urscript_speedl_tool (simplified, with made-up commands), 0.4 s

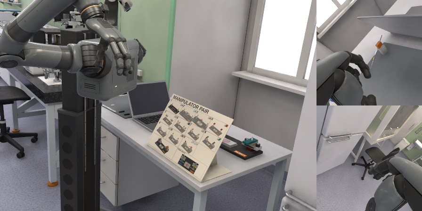R -121 184 902, 0 100 1, 82 0 -58, 96, tips 17 -13 122, 29 106 123, 6 107 125, -18 107 121. L -213 548 2116, 1 100 0, -96 1 -28, 20, tips 18 -21 107, 26 -71 109, 6 -44 75, -13 -40 67. Base. Camera 715, 2 31 95, 100 -7 0

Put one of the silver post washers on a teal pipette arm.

right: speedl(in_tool([0.000, 0.000, 0.000, 0.00, 0.00, 0.00]), a=5)
right: rq_move(0)
right: set_thumb([0.000, 0.000, 0.000])
right: set_index([0.000, 0.000, 0.000])
right: set_middle([0.000, 0.000, 0.000])
right: set_ring([0.000, 0.000, 0.000])
left: speedl(in_tool([-0.036, 0.118, 0.222, 0.00, 0.00, -0.01]), a=5)
left: rq_move(203)
left: set_thumb([0.000, 0.000, 0.000])
left: set_index([0.000, 0.000, 0.000])
left: set_middle([0.000, 0.000, 0.000])
left: set_ring([0.000, 0.000, 0.000])
set_base([0.000, 0.000, 0.000])
